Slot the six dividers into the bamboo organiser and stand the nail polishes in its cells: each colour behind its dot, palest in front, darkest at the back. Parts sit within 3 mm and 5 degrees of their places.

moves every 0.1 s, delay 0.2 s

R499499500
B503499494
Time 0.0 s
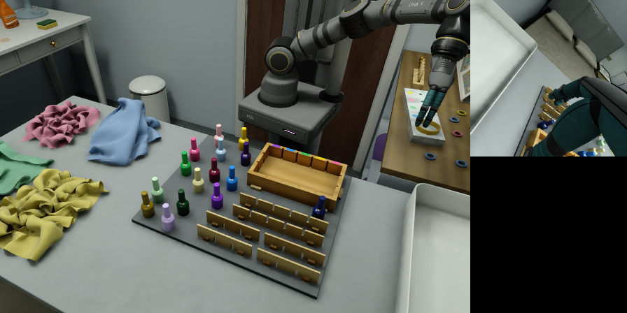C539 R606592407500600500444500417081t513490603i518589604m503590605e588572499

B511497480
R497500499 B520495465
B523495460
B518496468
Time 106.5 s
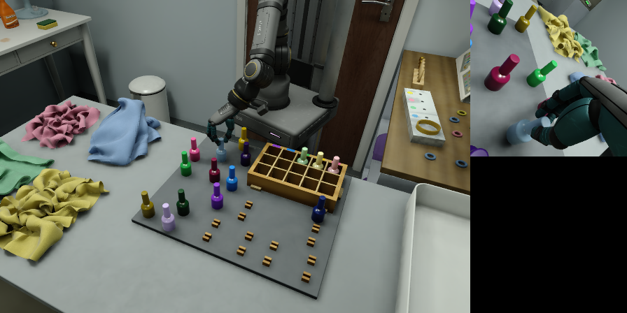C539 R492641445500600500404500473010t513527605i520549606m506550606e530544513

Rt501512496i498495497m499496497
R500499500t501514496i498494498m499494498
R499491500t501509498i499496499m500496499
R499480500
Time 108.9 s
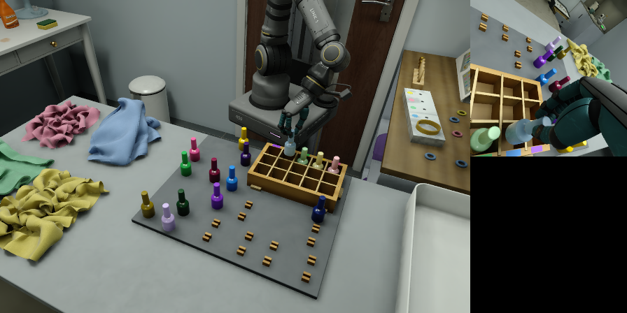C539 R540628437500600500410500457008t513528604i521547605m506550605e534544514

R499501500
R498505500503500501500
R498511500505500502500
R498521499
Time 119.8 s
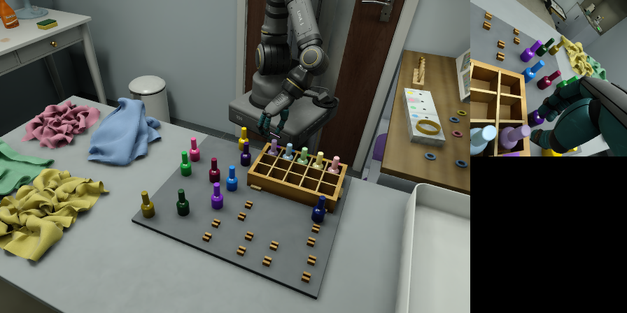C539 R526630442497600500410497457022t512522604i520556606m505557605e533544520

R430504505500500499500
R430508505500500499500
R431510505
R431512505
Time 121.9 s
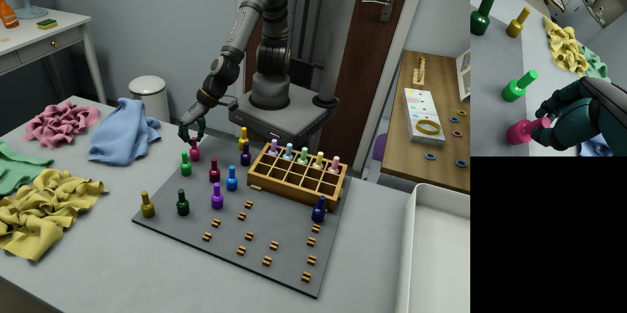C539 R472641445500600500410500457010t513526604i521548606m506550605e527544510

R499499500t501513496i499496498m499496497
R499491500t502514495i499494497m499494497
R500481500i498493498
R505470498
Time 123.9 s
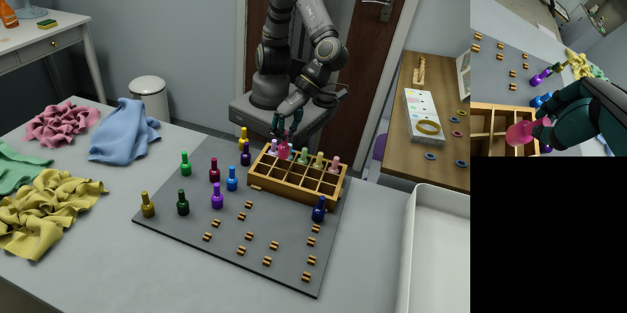C539 R537620423500600500410500457007t513528604i520547605m505549605e535545506

R556510480
R542515485
R527518490
R512514496
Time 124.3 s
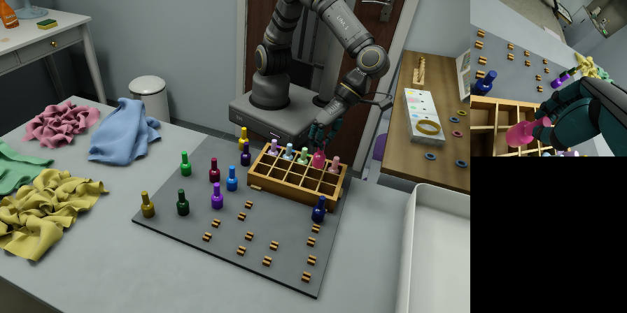C539 R558622416500600501410500457007t512528604i521546605m505549605e543549493

hold
hold
hold
hold
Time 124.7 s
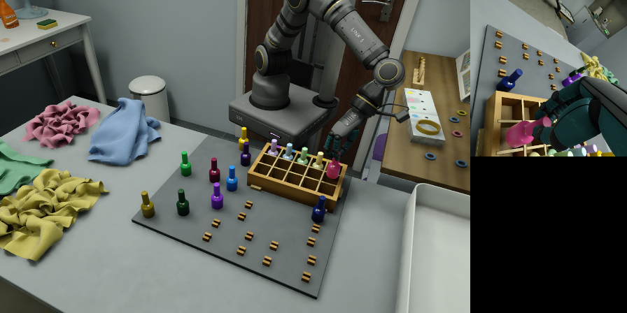C539 R566627414500600500410500457007t512528604i521546605m505549605e547553488

hold
R498499500
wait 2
R498504500498500502500
R498510500497500503500
R498521500
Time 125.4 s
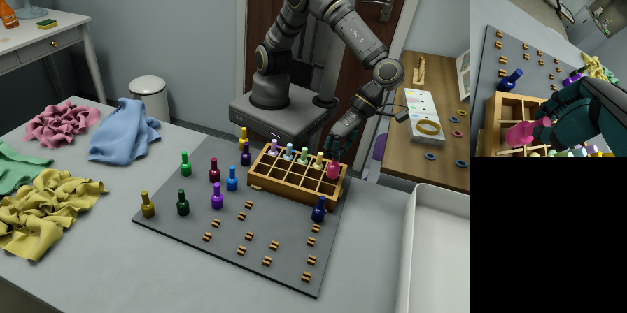C539 R566627413500600500410500457007t512528604i521546605m505549605e547552488

R499529500
R499528500
R499522501
R499511501
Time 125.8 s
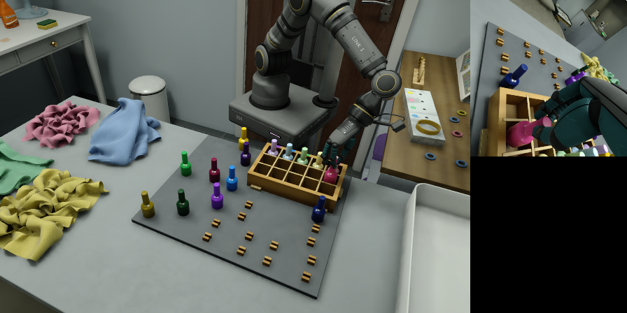C539 R565635413497600498410496457007t512528604i521546605m505549605e548554486

hold
R499500500
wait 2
R499500500t500506499i499497499m500496499
Rt500499500i500499500m500499500
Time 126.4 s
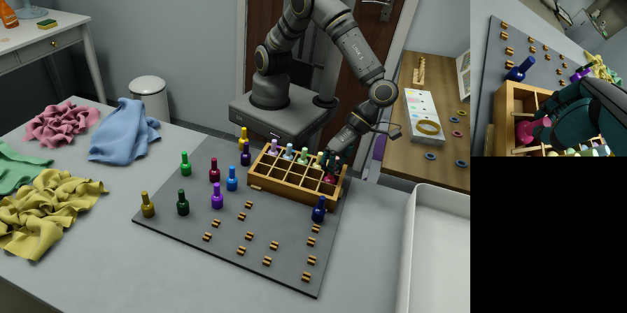C539 R565639413497600498410497457007t512528604i521546605m505549605e549555485

R499501500i500501500m500501500
R499499500t500499500i500502500m500502500
R499492500t500499500i500503500m500503500
R499482501t500498500i500503500m500503500
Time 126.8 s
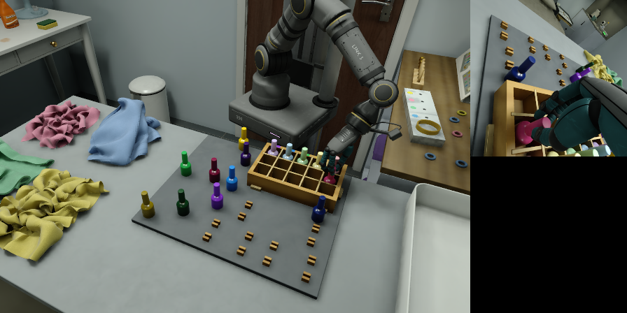C539 R565639413497600497410497457010t512526604i521547606m505550605e549555484

R497470502500502500500t500494500i500510500m500506500
R493464505500504500500i499509500
R481469515500510500500t500497500
R468480527500515499500
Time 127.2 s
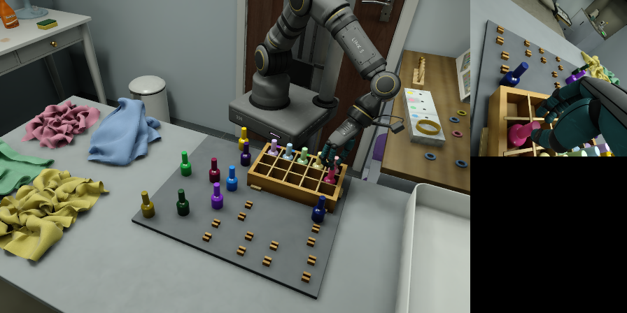C539 R565633414497600497409496458019t512523604i521553606m505555605e548554486

R456492536501519499500
R450499540501521499500
R448504541501522499500
R448507542501522500500
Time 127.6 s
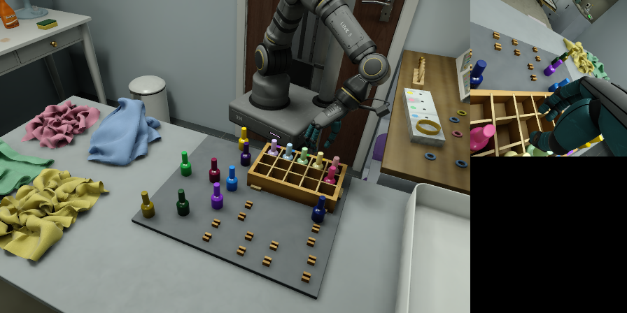C539 R554626423498600498403498474024t512521604i520558606m505557605e543549494

R448509542501522500500
R449510542501522499500
R449511542501523499500
R449512542501523499500
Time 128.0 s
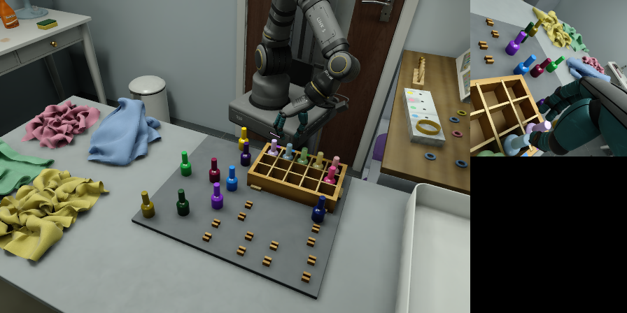C539 R536629437498600499400498500024t512521604i520558606m505557605e538545503

R450512541501522499500
R452512539501521500500
R460510533500517500500
R469508526500514500500
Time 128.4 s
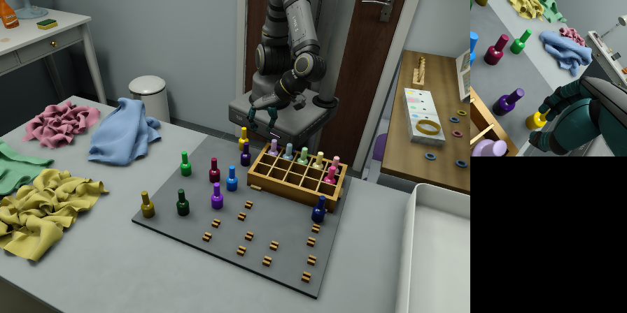C539 R519633451500600499404500526024t512521604i520558606m505557605e533544511

R481505515
R490503507501504500500
hold
hold
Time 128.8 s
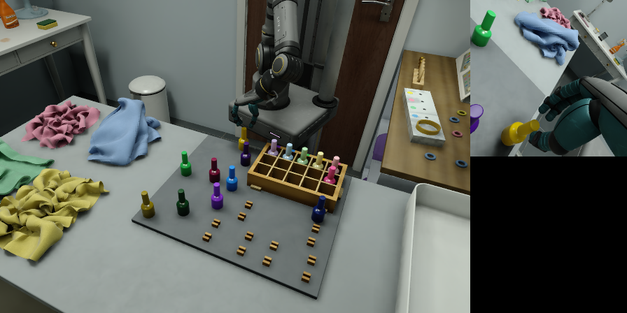C539 R509635459500600499409501541024t512521604i520558606m505557605e532544515

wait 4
R500500499
hold
hold
hold
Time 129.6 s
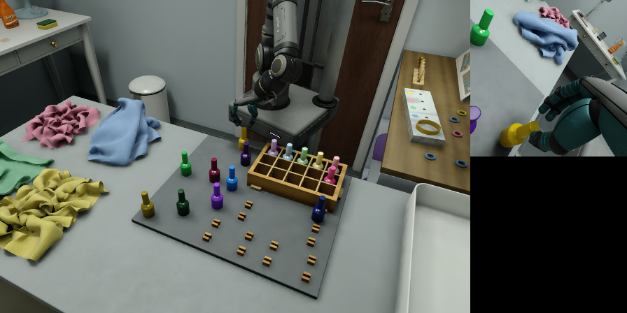C539 R508636459500600500409500541024t512521604i520558606m505557605e532544515

R499507500t501502501i500496500m500497500
R499513500t501505501i500494500m500495500
R499516500t500505500i500494500m500495500
R500514500t500506500i500494500m500494500
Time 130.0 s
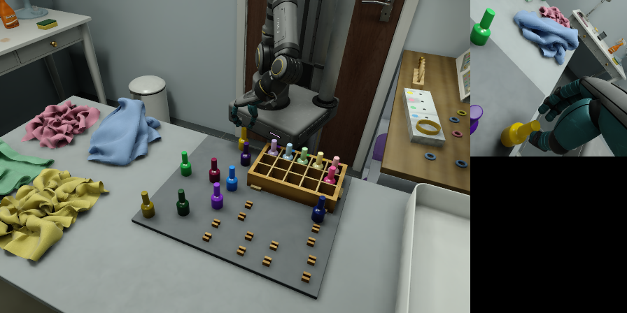C539 R509637459500600500409500541022t512521605i520556606m505556606e532544514

Rt500506500i500494500m500494500
Rt500505500i500494500m500494500
R499501500t500502499i500497499m500499499
Rt501507497i499497498m500497498
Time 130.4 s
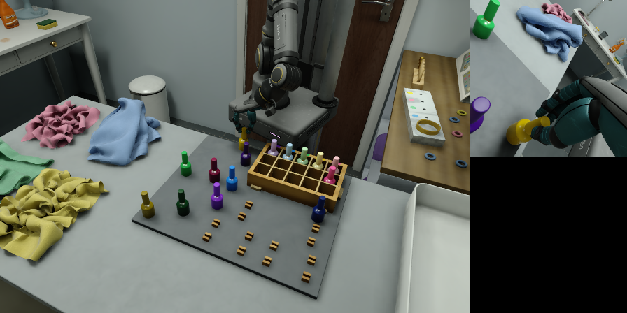C539 R509641459500600500409500541010t513527605i520549606m505550606e532544511

R499501500t501512496i498495498m500495497
R499499500t501515495i498494498m500494497
R499491500
R499481500i499493497m499493497
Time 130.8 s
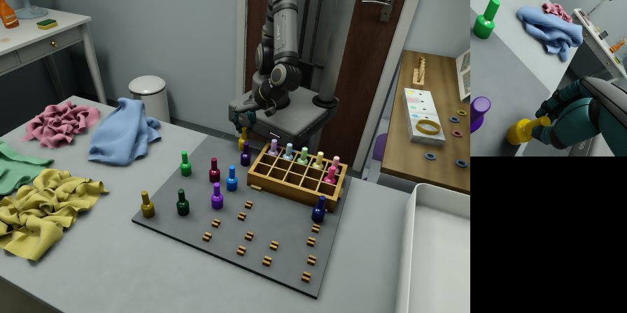C539 R509641459500600500409500541008t513528604i520549606m505549605e532544511

R499466500
R500455500
R503451497500497500500
R508454493500493500500
